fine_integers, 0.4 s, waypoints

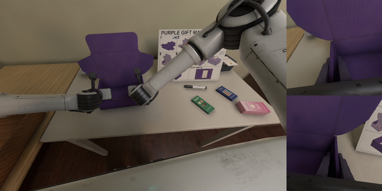R 544 -93 810, 76 -18 -63, -16 -98 9, 25. L 559 158 808, 77 10 -63, 4 -99 -10, 22. Base. Camera 138 -15 1235, 61 -12 -78, -19 -98 0
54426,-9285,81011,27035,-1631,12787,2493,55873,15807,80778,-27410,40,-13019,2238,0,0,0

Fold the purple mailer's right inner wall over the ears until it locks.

54713,-9695,78438,26264,-2074,13356,1835,56114,16109,79346,-26874,-96,-13431,1793,-1,-4,0
